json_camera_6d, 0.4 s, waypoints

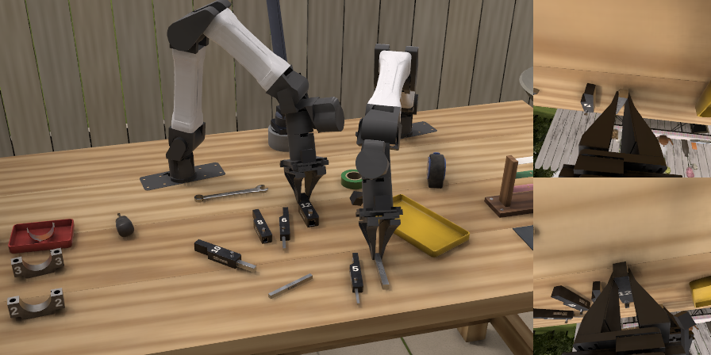R 80 45 1577, 11 99 11, 97 -14 21, 18. L 217 151 1394, 5 100 -6, 100 -5 4, 12. Camera 840, -2 -87 -50
{"right": {"position": [0.080, 0.045, 1.577], "rotation": [-0.221, -0.084, 0.972, 0.969, -0.136, 0.208], "gripper": 0.018}, "left": {"position": [0.217, 0.151, 1.394], "rotation": [-0.038, 0.067, 0.997, 0.998, -0.048, 0.041], "gripper": 0.012}}

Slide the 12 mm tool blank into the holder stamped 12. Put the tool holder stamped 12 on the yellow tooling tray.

{"right": {"position": [0.076, 0.041, 1.577], "rotation": [-0.237, -0.097, 0.967, 0.967, -0.123, 0.225], "gripper": 0.008}, "left": {"position": [0.217, 0.145, 1.392], "rotation": [-0.029, 0.061, 0.998, 0.998, -0.047, 0.032], "gripper": 0.006}}
